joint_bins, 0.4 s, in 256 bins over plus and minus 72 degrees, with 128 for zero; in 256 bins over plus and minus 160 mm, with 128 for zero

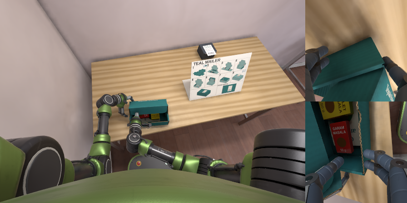R joints -67 -7 93 -63 -66 -98, 366 92 891, 41 1 -91, -91 -4 -41, 36, tips 0 -32 147, 12 22 146, -12 22 147. L joints 6 -4 87 43 -55 136, 485 164 842, -3 -29 -96, 89 -44 11, 97, tips 0 56 146, 12 -58 147, -12 -58 147. Torso joints 762. Base. Head 0 64. Camera 94 1 1747, 44 0 -90, 0 -100 0

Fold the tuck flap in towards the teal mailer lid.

122 125 154 153 104 106 145 128 121 126 128 134 128 128 134 128 128 128 128 128 128 128 189 128 131 128 128 128 128 128 128 128 128 128 128 128 128 128
